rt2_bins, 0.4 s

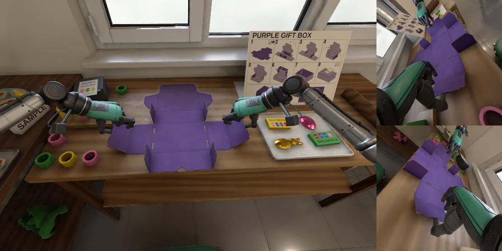R 532 -213 50, 11 3 -99, 19 98 5, 32, tips 16 14 107, 16 78 107, 6 44 74, -10 40 66, -22 39 59. L 534 213 48, 10 -3 -99, -20 98 -5, 32, tips 16 -14 108, 16 -78 108, 6 -44 74, -10 -40 66, -21 -39 60. Base. Head -3 40. Camera 151 -5 501, 66 -5 -75, -6 -100 1

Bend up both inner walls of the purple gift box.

0 127 158 140 171 120 132 182 127 128 128 128 128 128 128 128 128 128 128 128 128 128 128 127 99 140 85 120 125 185 128 127 127 128 128 128 128 128 128 128 128 128 128 128 128 128 128 128 128 128
